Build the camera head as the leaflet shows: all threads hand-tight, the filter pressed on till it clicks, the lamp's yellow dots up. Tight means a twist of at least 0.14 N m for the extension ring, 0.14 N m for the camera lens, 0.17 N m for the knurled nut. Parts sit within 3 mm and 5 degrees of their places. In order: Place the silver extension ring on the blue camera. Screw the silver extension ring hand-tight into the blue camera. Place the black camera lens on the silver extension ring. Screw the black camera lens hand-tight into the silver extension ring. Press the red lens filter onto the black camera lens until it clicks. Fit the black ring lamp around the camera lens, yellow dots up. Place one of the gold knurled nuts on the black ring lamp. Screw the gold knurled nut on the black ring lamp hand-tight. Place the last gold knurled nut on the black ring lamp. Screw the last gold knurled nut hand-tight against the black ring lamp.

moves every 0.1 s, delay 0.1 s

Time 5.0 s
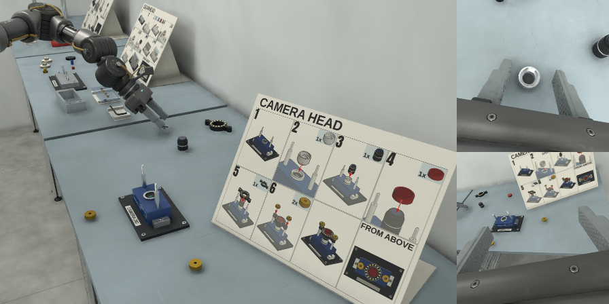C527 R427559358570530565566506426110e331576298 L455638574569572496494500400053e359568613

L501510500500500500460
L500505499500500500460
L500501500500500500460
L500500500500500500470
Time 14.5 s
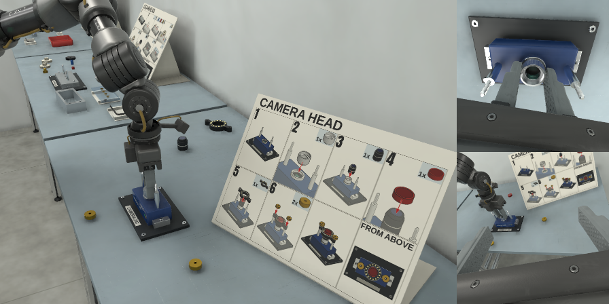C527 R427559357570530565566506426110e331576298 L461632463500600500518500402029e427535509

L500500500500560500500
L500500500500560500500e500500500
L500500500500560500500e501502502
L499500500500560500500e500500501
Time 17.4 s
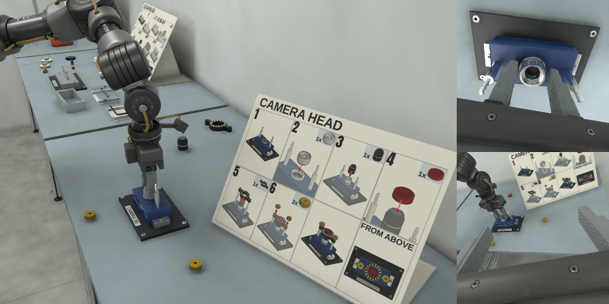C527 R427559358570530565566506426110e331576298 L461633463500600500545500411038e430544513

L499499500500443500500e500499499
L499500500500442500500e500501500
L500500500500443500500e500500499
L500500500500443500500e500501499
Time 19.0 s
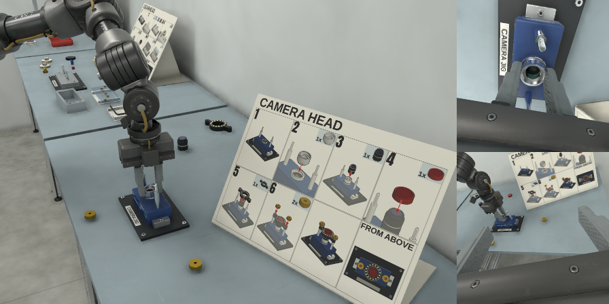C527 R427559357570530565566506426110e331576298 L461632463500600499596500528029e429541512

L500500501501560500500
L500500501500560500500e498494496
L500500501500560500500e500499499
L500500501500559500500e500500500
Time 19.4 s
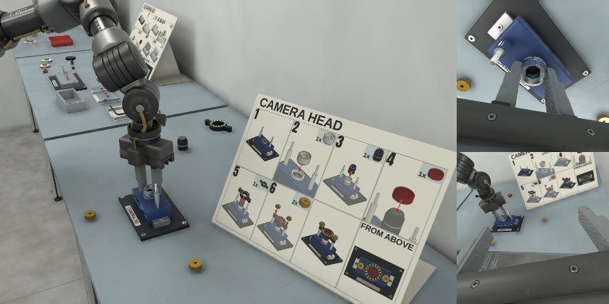C527 R427559357570530565566506426110e331576298 L461632463500600500582500443029e427536509

L500500501500560500500e500500499
L500500501500560499500e500500499
L500500500500559499500e501502500
L500500500500560500500
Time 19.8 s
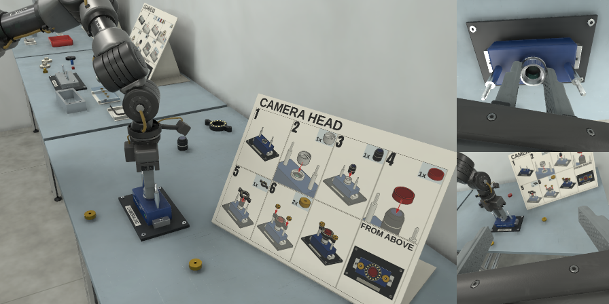C527 R427559357570530565566506426110e331576298 L461632463500600500508500400029e427536509

L500500500500560500500e500499499
L500500500500560500500e501502501
L500500500500560500500e501502501
L500500500500560500500e500501499
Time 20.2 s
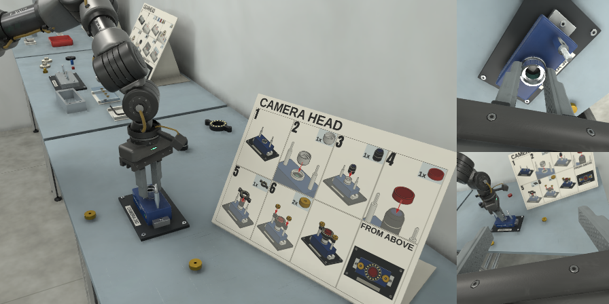C527 R427559358570530565566506426110e331576298 L461632463500600500428500430029e427536509

L500500500500559500500e500501500
L500500500500560500500e500500500
L500500500500560500500
L500500500500556500500e500500499
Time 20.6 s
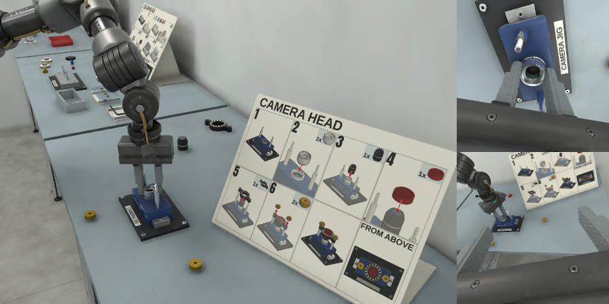C527 R427559358570530565566506426110e331576298 L461632463500600500401500510029e427536509

L500500500500535500500
hold
L500500500500502500500
hold
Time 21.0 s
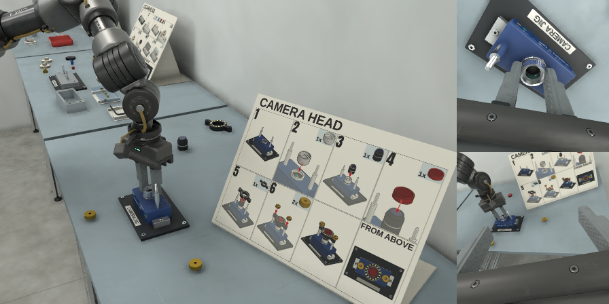C527 R427559358570530565566506426110e331576298 L461632463500600500420500560029e427536509

L500500500500500500514
L500500500500498500509
L500500500500492500500
L500500500500472500500
L500500501500452500500
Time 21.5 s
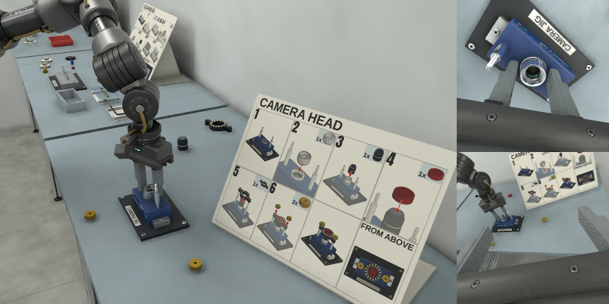C527 R427559358570530565566506426110e331576298 L461633463500600500417500556038e427536509

L500500501500442500500
L500501500500440500500
L500500500500441500500
L500500500500441500500e502508504
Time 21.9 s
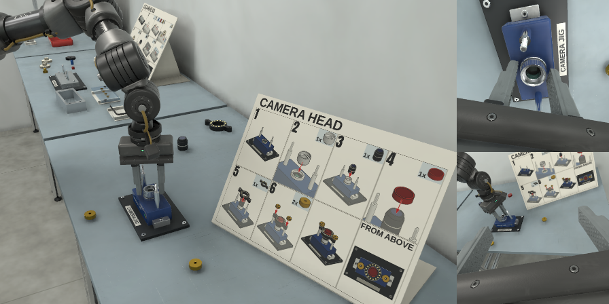C527 R427559358570530565566506426110e331576298 L461633463500600500402500481038e429541511

L499500500500440500500
L500500500500440500500e500500500
L500500501500440500500e499495499
L500499500500441500500
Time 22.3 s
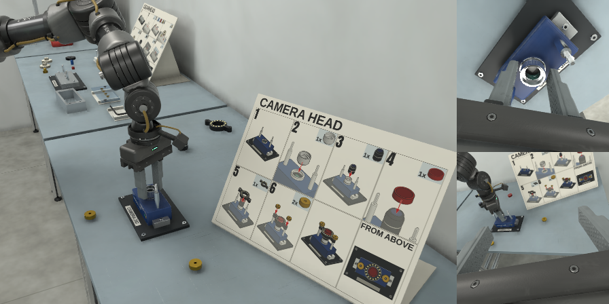C527 R427559358570530565566506426110e331576298 L461633463500600500452500412038e430544513

L499499500500440500500e500500500
L500500501500440500500
L500500500500441500500e500499499
L500501500500440500500e500499499
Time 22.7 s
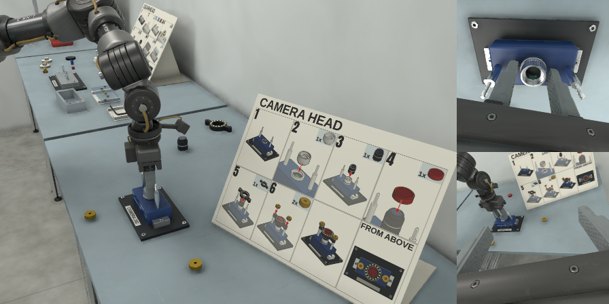C527 R427559358570530565566506426110e331576298 L461632463500600500537500407038e430544513

L500500500500440500500e500499498
L499500500500440500500e499498499
L500499501500440500500e500500499
L500499501500440500500e500500500
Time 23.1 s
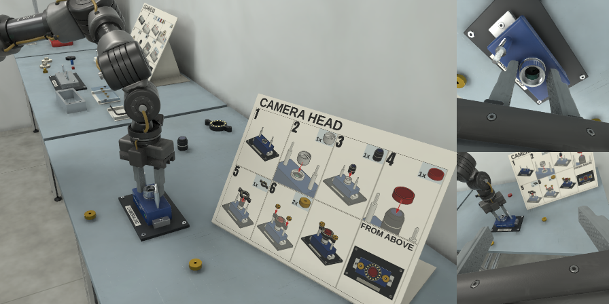C527 R427559358570530565566506426110e331576298 L461633463500600500595500470038e430544513

L500500500500440500500e500500500
L499500500500440500500e500501500
L500500500500440500500e500501500
L500500500499444500462e500500502
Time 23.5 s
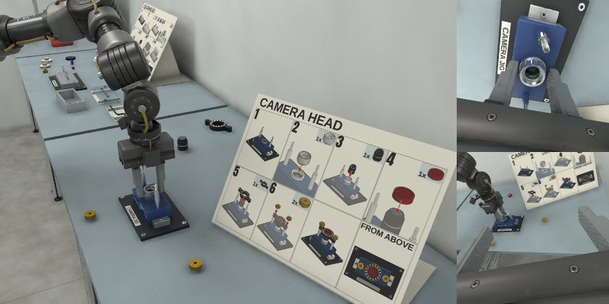C527 R427559358570530565566506426110e331576298 L461633463500600500584499554038e430544513

L500500500499468500500
L500500501500495500500
L500500500500525500500
L500500501500548500500
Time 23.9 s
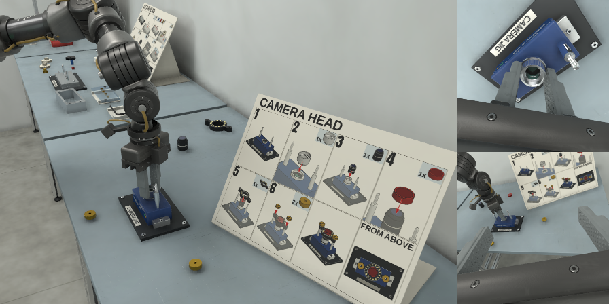C527 R427559358570530565566506426110e331576298 L461633463500600500549500587030e430544513

L500500501500559500500e496486494
L500500501501559500500
L500500501501560500500
L500500501500559500500
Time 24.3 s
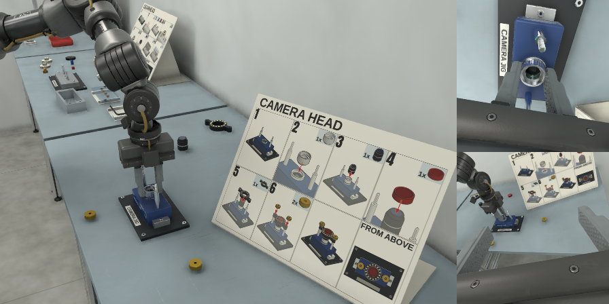C527 R427559357570530565566506426110e331576298 L461633463500600500596500528029e429539511

L500500501500560500500
L500500501500559500500e499497497
L500500501501560499500e500500499
L500500501500560499500e500500499
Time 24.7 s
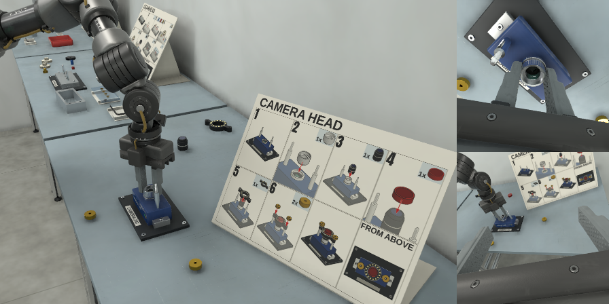C527 R427559357570530565566506426110e331576298 L461633463500600500583500444029e427536509

L500500501500560500500e500500499
L500500501500561500500e500500500
L500500501500560500500e500500500
L500500501500559500500e500500500
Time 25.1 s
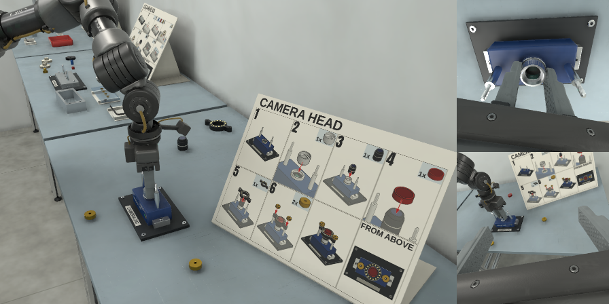C527 R427559357570530565566506426110e331576298 L461633463500600500509500400029e427536509

L500500500500560500500e500500500
L500500500500560500500e500500500
L500500500500559500500e500501501
L500500501500560500500e500500501
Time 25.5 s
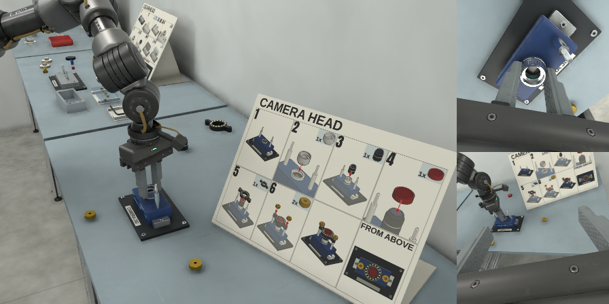C527 R427559358570530565566506426110e331576298 L461633463500600500429500429029e427536509

L500500501500559500500e500499500
L500500501500560500500e500500500
L500500500500560500500e500501501
L500500500500556500500
